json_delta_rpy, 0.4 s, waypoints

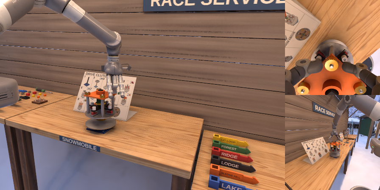R 622 -194 216, 0 0 -100, -79 -61 0, 38, tips 0 -32 158, 30 125 157, 0 30 160, -30 125 157. Base. Camera -290 -714 496, 90 34 -27, 36 -93 5

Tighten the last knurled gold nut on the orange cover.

{"arm": {"position": {"x": 0.1, "y": 0.1, "z": 1.4}, "thumb": {"thumb_x": 0.0, "thumb_y": 0.1, "thumb_z": 0.1}, "index": {"index_x": 0.0, "index_y": -0.8, "index_z": 0.5}, "middle": {"middle_x": 0.0, "middle_y": 0.5, "middle_z": -0.1}, "ring": {"ring_x": 0.0, "ring_y": 0.6, "ring_z": -0.4}}}
